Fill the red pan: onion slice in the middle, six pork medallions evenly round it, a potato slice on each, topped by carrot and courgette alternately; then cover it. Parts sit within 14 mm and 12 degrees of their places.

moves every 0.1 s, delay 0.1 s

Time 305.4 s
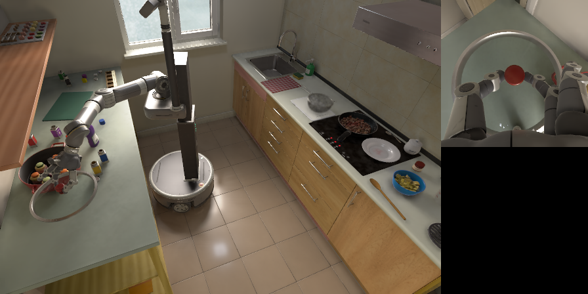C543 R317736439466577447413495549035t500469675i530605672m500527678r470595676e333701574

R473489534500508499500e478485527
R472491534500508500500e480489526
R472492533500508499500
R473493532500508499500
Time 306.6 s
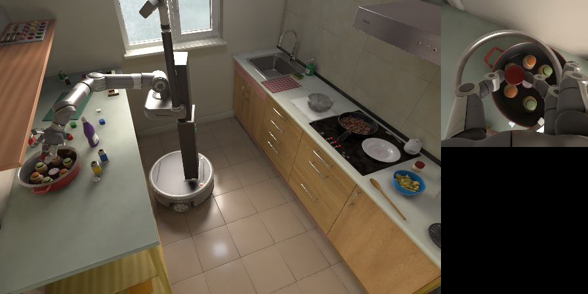C543 R279732482450577460435498576035t500469675i530605672m500527678r470595676e312694609

R481499523501502502500
R486500517501501502500e495503512
R492501510e497503505
R498504504e499499502
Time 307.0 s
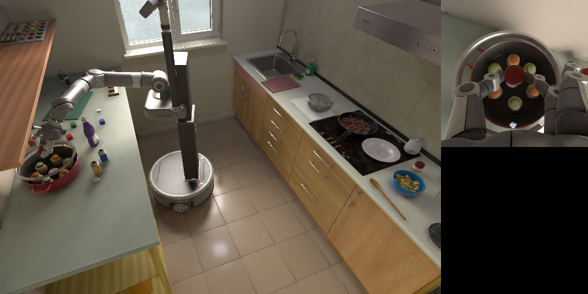C543 R271733491447577463438496579035t500469675i530605672m500527678r470595676e310694614

R501504502500500501500e500497501
R501501502e500498500
Re500498500
R501497501500500500500
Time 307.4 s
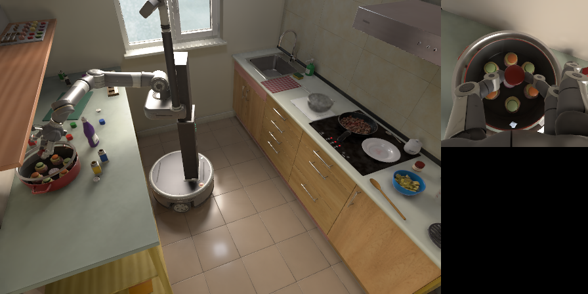C543 R271736492447576464439495579035t500469675i530605672m500527678r470595676e310695615

hold
hold
hold
R501501501
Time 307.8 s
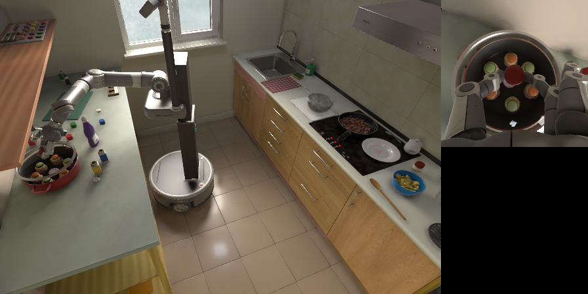C543 R271736492447577464439495579035t500469675i530605672m500527678r470595676e310694615

R501506501500500501500
R501511501501500502500
R501511501e500500499
R502510501e501496498
